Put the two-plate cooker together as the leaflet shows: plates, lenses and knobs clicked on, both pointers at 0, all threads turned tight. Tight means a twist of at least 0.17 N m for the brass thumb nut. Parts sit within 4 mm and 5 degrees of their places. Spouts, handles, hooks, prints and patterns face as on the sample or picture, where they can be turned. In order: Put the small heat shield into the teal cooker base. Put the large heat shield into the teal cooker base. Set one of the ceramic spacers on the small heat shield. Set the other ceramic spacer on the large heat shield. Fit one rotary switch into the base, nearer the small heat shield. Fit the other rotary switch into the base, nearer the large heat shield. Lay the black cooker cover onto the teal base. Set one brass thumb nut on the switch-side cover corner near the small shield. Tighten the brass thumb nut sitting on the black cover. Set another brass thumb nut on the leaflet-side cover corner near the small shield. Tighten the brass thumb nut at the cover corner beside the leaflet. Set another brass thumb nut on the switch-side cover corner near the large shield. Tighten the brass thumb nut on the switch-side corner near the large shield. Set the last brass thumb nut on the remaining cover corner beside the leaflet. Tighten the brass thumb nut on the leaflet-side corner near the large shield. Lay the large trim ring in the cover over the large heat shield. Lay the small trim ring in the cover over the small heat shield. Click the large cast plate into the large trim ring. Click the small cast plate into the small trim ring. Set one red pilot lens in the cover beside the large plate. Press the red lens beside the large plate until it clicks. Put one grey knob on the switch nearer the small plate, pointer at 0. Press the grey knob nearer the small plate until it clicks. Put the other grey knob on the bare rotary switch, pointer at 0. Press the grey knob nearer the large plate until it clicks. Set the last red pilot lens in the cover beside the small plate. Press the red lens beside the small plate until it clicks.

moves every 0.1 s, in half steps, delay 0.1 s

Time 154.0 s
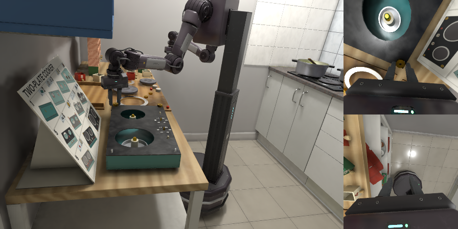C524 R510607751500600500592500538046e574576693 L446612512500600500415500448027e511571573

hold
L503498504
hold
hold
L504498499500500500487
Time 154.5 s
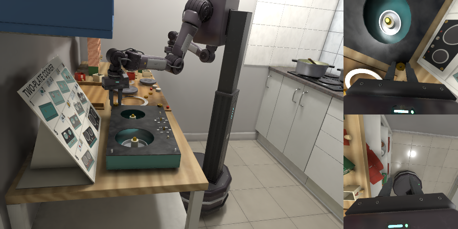C524 R510607750500600500592500538046e574576693 L447612512500600500415500448027e511571573

hold
hold
hold
hold
hold
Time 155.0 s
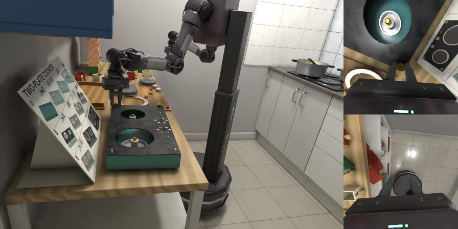C524 R510607750500600500592500538046e574576693 L447612511500600500415500448023e511571573

L502498502500520502500
L502498502500556502500e500500500
L502498502500582502500
L502498502500590502500
L502498502500592502500
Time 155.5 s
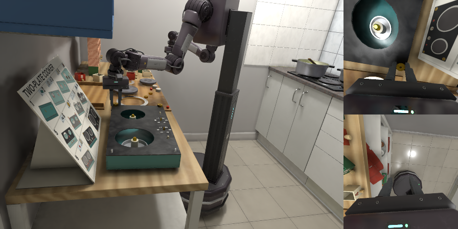C524 R510607750500600500592500538046e574576693 L447612511500600500402500481023e511571573

L502498502500594500500
L504498499500594500507
L504498499500592500500
L504498499500544500500
L504498501500466500500
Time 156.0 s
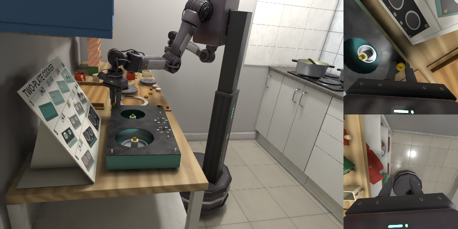C524 R510607750500600500592500538046e574576693 L447612511500600500421500561023e507570573

L504496501500410502500
L502496502500392500500
L502498502500390500500
L502498502500392500500
L502498500500392500500
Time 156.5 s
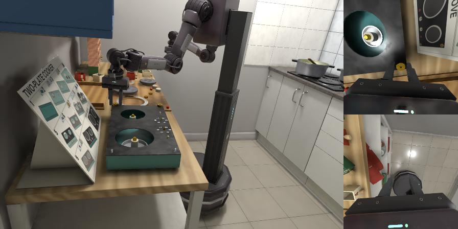C524 R510607750500600500592500538046e574576693 L447612511500600500400500494032e510571573

L502498500500392500500
L502498502500392500500
L502498502500392500500
L502498500500390500481
L502498500500390498500
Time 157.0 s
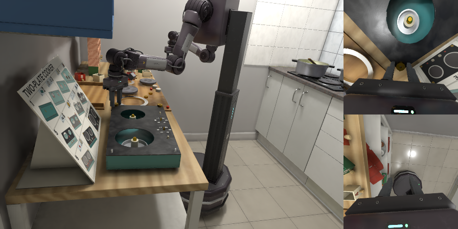C524 R510607750500600500592500538046e574576693 L447612511499600500455500411032e513571572

L502498502500418498500
L502498502500462500500
hold
hold
hold
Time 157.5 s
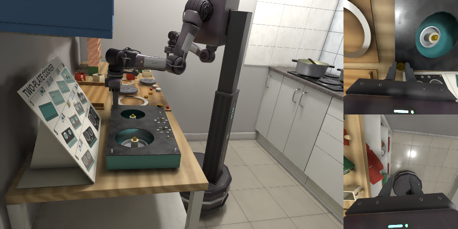C524 R510607750500600500592500538046e574576693 L447612512500600500512500401022e514571570

hold
L504498499500530500500
L504498499500562500500
L502498500500492500500
hold
hold
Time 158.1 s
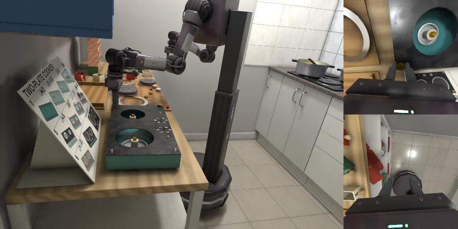C524 R510607750500600500592500538046e574576693 L447612512500600500509500400023e514571570

hold
hold
L502498500500512500500
L502498500500520500500
L504498499500524500500
L504498501498526502500
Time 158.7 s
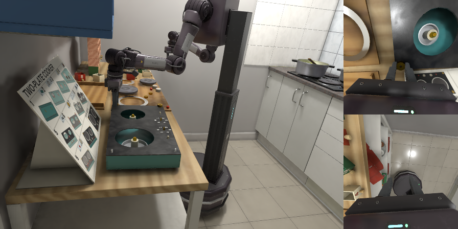C524 R510607750500600500592500538046e574576693 L447612511500600501503501400023e514571570

hold
L504498499500510500500
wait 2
L504498499500506500512
hold
L502496500
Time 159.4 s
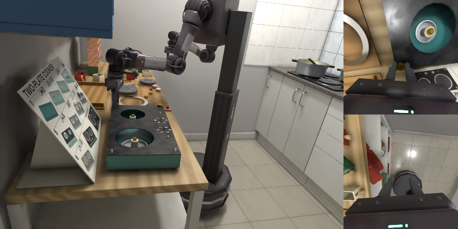C524 R510607750500600500592500538046e574576693 L447612512499600500494500400023e514571571

hold
hold
L502498502
hold
L502498502500500500500
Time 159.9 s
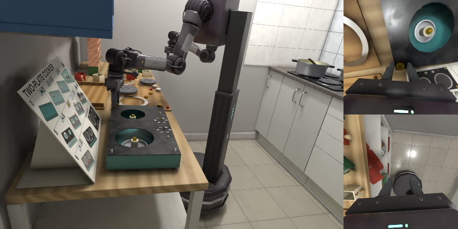C524 R510607750500600500592500538046e574576693 L447612511500600500492500400035e514571571

hold
hold
L504488501
L504476501
L502474502
L502480502
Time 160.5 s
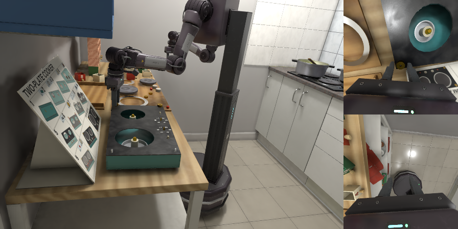C524 R510607750500600500592500538046e574576693 L447610511500600500492500400035e514571570

L502488500
L502494500
hold
hold
B498501499
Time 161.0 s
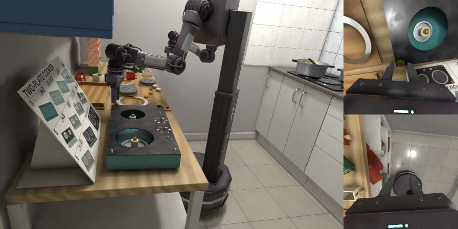C524 R510607750500600500592500538046e574576693 L447607511500600500492500400035e514571570

B492506498
B483512495
B474519492
B466524490
B460529489
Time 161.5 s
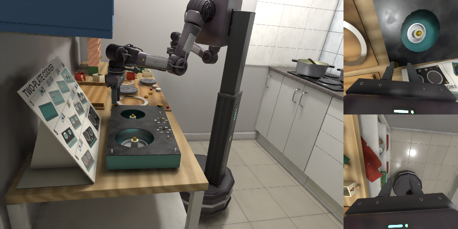C524 R516607743500600499593500536046e578576685 L449607505500600500491500400035e516571563

B455533487
B451536486
B449537485
B447538485
B447538484
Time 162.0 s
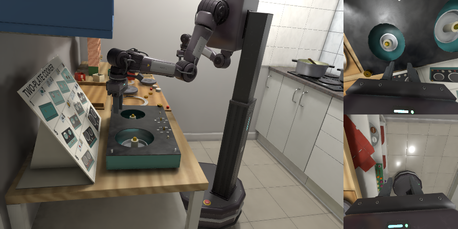C524 R536607715500600500595500532046e594576656 L456607481500600500485500401035e525571538

B449537485
B453535486
B458531488
B463527489
B470522491
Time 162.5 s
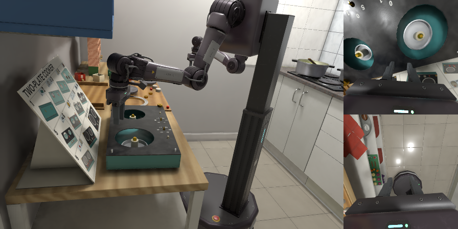C524 R553607687500600500596500526046e609576625 L461607458500600501480500402035e534571510

B478516493
B486510496
hold
hold
hold
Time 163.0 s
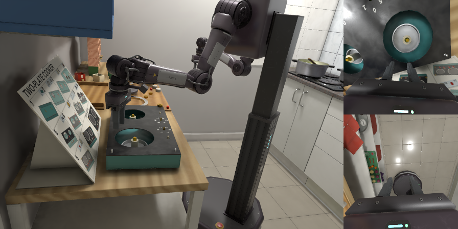C524 R559607678500600500597500525046e614576612 L463607450500600501478500402035e537571499

hold
hold
hold
hold
hold
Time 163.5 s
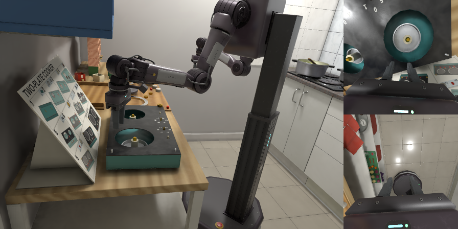C524 R559607678500600500597500525046e614576612 L463607451500600500478500402035e537571499

hold
hold
L505498528500510500506
L509498557500520500500
L513498589500532500500
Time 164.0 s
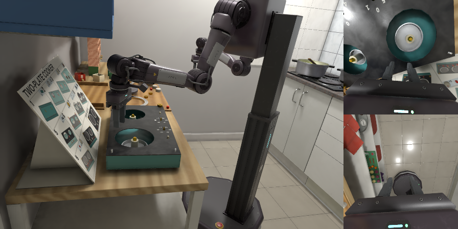C524 R559607678500600500597500525046e614576612 L463607457500600500471500404035e539572502

L514498615500540500500
L514498628500542500500
L512498630500542500500
L508498629502544500500
L502500630502544500500
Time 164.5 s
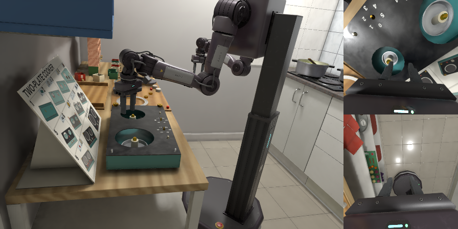C524 R559607679500600500597500525046e614576612 L466607488500600500439500420041e549576511

L500500630500544500500
L500498630500544500500
L502498630502544500500
L506498629502542500500
L514498630502542500500
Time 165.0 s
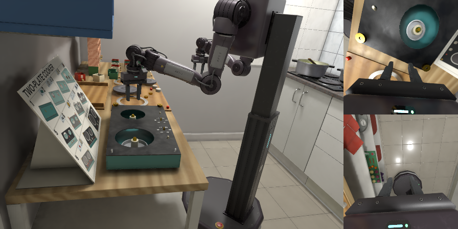C524 R559607678500600500597500525046e614576612 L466607524500600500412500452041e553577518

L522498628502542502500
L528498627502544502500
L530498627500544500500
L526500627500544500500
L521502624502544500500
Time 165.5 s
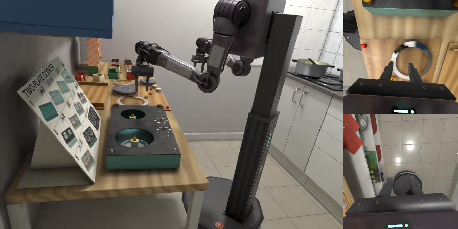C524 R559607678500600500597500525046e614576612 L472607560500600499400500492041e553577524

L516512615502540500500
L512524597502536500500
L507538558502522500500
L504544522
L502528502
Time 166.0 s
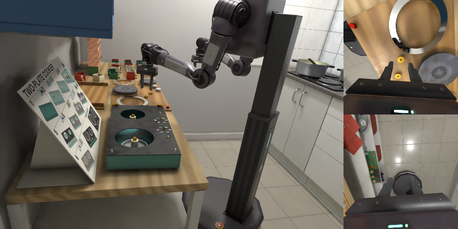C524 R559607679500600500597500525046e614576612 L476614585500600500403500522041e548575532

L501510496
hold
hold
hold
hold
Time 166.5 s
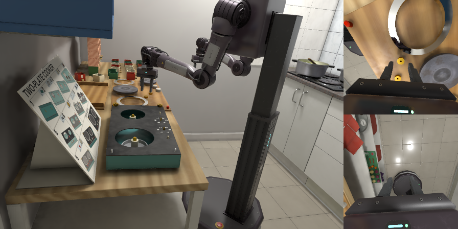C524 R559607679500600500597500525046e614576612 L476616584500600500402500522041e548575531

hold
L500496498
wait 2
L502500498
hold
L502510498
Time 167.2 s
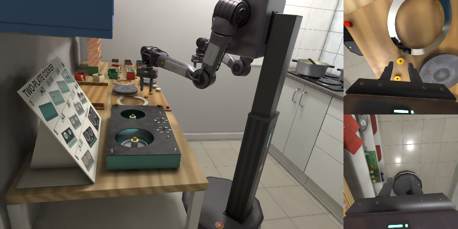C524 R559607679500600500597500525046e614576612 L476616584500600500402500522041e548575531

L504530499
L504542499
L502540500
L502528500
L502512498
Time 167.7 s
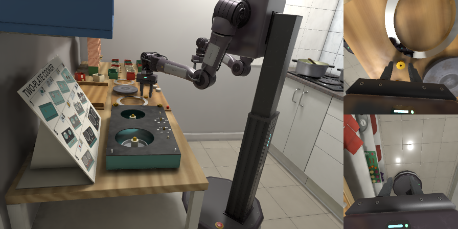C524 R559607679500600500597500525046e614576612 L476625585500600500402500522041e548575530

hold
hold
L502498498500500500469
hold
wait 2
L502498500
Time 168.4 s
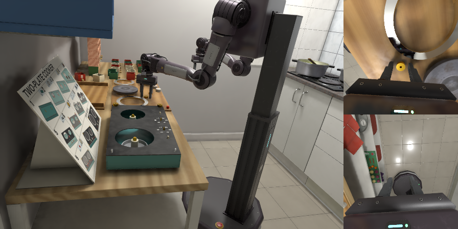C524 R559607679500600500597500525046e614576612 L476626584500600500402500522034e548576530

hold
hold
hold
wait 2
L502474498
L502446498
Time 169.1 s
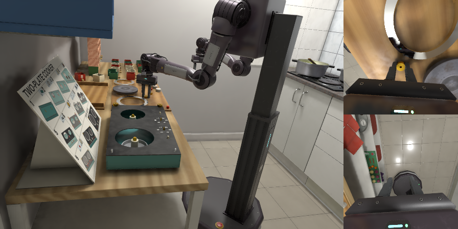C524 R559607679500600500597500525046e614576612 L476625584500600500402500522022e548575530

L503422493
L505414481500496500500
L509432441500478500500
L509460397498460500500e525510459
L493480375498450500500e518508454
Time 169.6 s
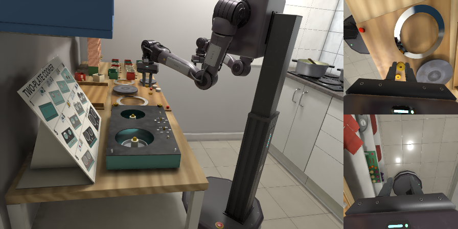C524 R559607679500600499597500525046e614576612 L477606576500600501401500511022e550576530

L472490373500448500500e504504467
L460496375500450498500
L460496375498456500500
L468494374498458500500
L478494370500460500500
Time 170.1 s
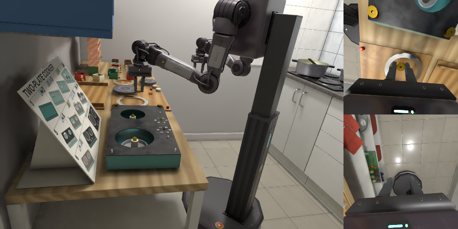C524 R559607679500600500597500525046e614576612 L468604541500600500406500466022e553577521

L489494368500464500500
L498494368498466500500
L508496370498468500500
L516496371498468500500
L527494373498468500500
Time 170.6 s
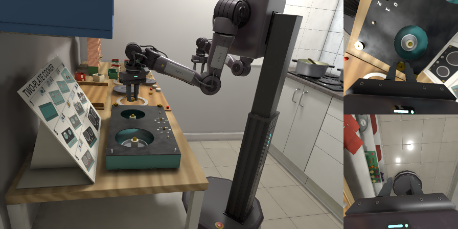C524 R559607678500600500597500525046e614576612 L467603505500600501423501436022e552577516

L538494375498468500500
L546496377498468500500
L555496382500468500500
L564494386500466500500
L571494391498464498500
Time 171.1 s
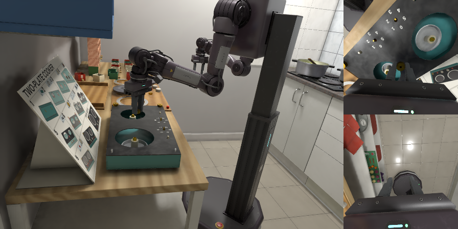C524 R559607678500600500597500525046e614576612 L478602471500600501447501416022e553577512

L578494398498464498500
L587494402498462500500
L592492407498458500500
L591492412500456500500
L578494416500458498500
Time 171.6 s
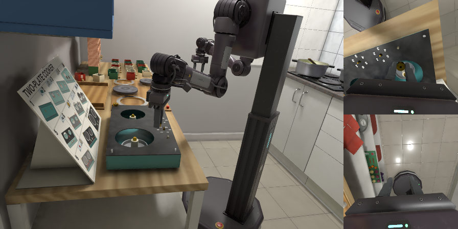C524 R559607678500600500597500525046e614576612 L501601443499600500482500402022e557577507

L561494423500460498500
L545494437498468500500
L532496453498476500500
L518498476500486500500
hold
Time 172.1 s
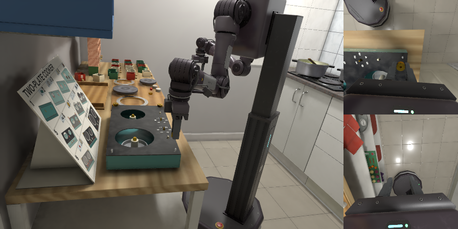C524 R559607678500600500597500525046e614576612 L514600426500600500512500401022e557575499

hold
L502498500
L502500500
L504516499
L506532499
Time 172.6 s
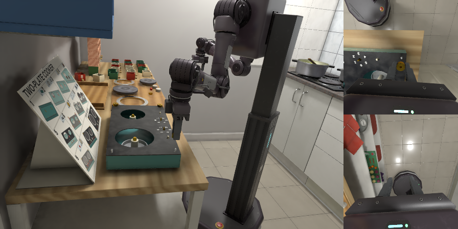C524 R559607678500600500597500525046e614576612 L514600425500600500513500401022e557575498

L508536499500500498500
L506530499
L504518501
hold
hold
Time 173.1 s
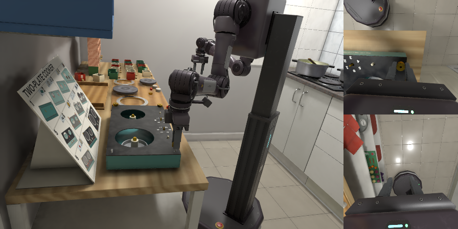C524 R559607678500600500597500525046e614576612 L515608425501600500513500401022e557575501

hold
hold
hold
L504498499
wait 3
L502500502498502502500
L502504502
L504506501
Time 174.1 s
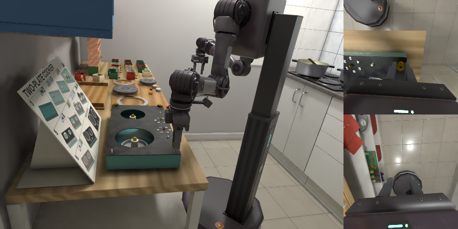C524 R559607678500600500597500525046e614576612 L515608425500600500512500401022e557576501

L504508501
L502510502
L502510502
hold
L502500502
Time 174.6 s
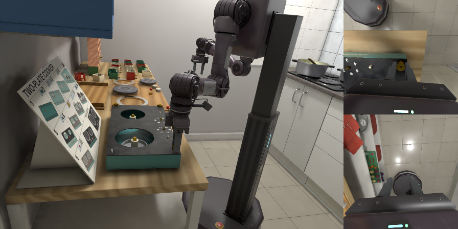C524 R559607678500600500597500525046e614576612 L515611425500600499512499401022e558576502

hold
hold
L502498502500532500500
L502498502500564500500
L502498502500574500500
L502498502502574500500
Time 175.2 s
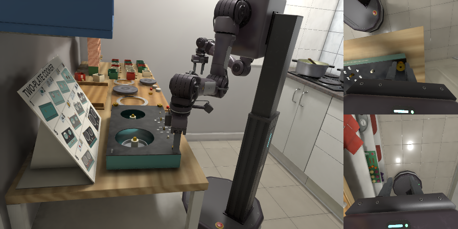C524 R559607678500600500597500525046e614576612 L515611425500600499488499401022e556576503

L502498502502574500500
L502498502500570500510
L502498502500544500504e496498501
hold
hold
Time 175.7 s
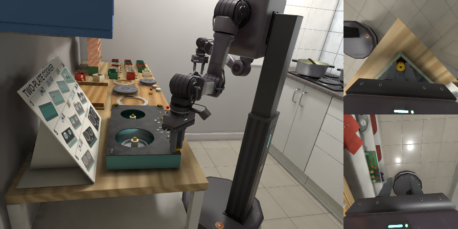C524 R559607678500600500597500525046e614576612 L515611425500600499433499426022e553576505

L502498502
hold
hold
hold
hold
L507500503
